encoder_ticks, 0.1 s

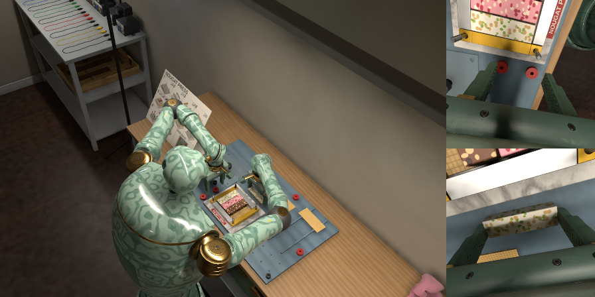R joints 87 2 -85 70 113 -109 -75, 516 32 899, 0 0 -100, 3 100 0, 102. L joints 111 39 -99 133 126 -99 32, 346 131 984, 0 0 -100, -100 2 0, 66. Torso joints 299. Base. Camera -317 -775 2354, 43 55 -71, 80 -59 2
3034,2071,1076,2849,3328,805,1194,102,3307,2497,918,3563,3481,919,2414,66,299,0,0,2048

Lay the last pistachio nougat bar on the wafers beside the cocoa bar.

3034,2071,1076,2849,3328,804,1194,100,3307,2497,918,3563,3480,919,2414,67,299,0,0,2048
